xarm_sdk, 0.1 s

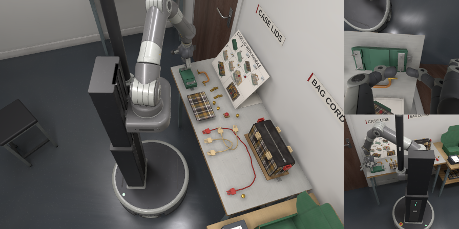R 257 543 894, 0 0 -100, -29 96 0, 21, tips 0 -24 158, 30 122 159, 0 21 160, -30 121 160. Base. Camera 189 -691 2164, -1 54 -84, 100 1 -1
arm.set_servo_cartesian([257.3, 542.7, 894.1, 179.9, 0.1, -163.2])
arm.set_gripper_position(119)
arm.move_thumb(0.0, -23.7, 158.0)
arm.move_index(30.3, 121.9, 159.5)
arm.move_middle(0.0, 20.9, 160.5)
arm.move_ring(-30.3, 121.1, 160.2)
base.move(0.0, 0.0, 0.0)

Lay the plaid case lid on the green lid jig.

arm.set_servo_cartesian([257.2, 542.7, 894.0, 179.9, 0.1, -163.2])
arm.set_gripper_position(251)
arm.move_thumb(0.0, -39.7, 172.0)
arm.move_index(30.3, 116.9, 163.5)
arm.move_middle(0.0, 37.9, 173.5)
arm.move_ring(-30.3, 115.1, 164.2)
